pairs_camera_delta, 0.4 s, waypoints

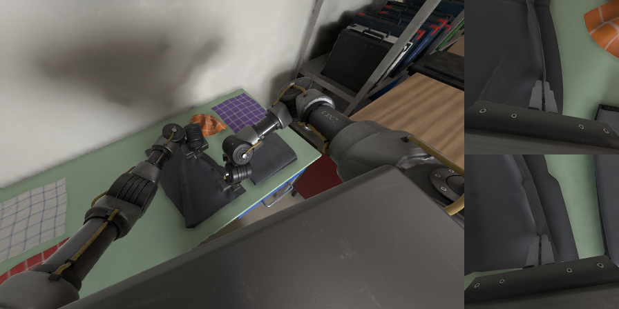R -25 138 725, -22 41 89, 81 -43 40, 2. L -179 4 817, -15 36 92, 83 -47 32, 2. Base. Head -22 56. Camera 1517, 0 -56 -83

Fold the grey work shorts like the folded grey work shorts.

R: position x=+26 y=-15 z=+8 rotation rx=-4.3 ry=-5.9 rz=+3.1 grip=-1 | L: position x=+18 y=-12 z=+5 rotation rx=+0.0 ry=-0.1 rz=+0.0 grip=-1 | base forward=+0 left=+0 turn_left=+0.0
